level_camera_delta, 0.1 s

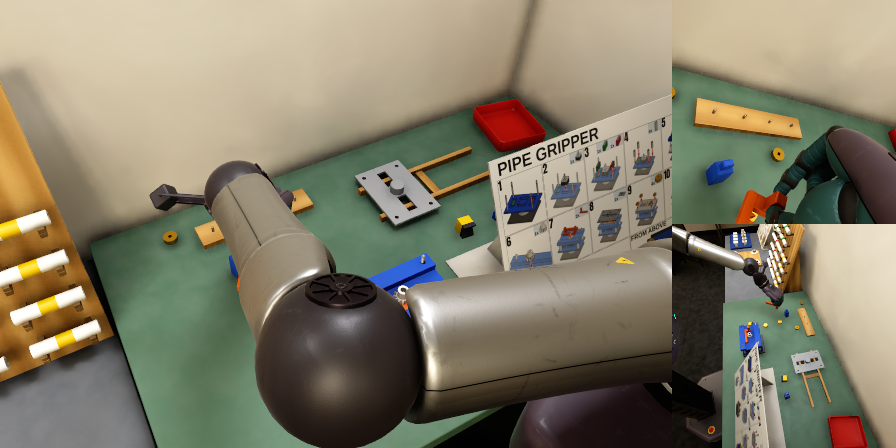R -118 670 589, -1 100 0, 6 1 100, 1, tips 15 36 123, 16 58 125, 7 45 62, -10 42 56, -22 42 51. Camera 807, 0 73 68, 100 0 0

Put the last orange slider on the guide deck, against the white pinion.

R544475489500541499499t501506498i501494498m500500500r500500500l500500500
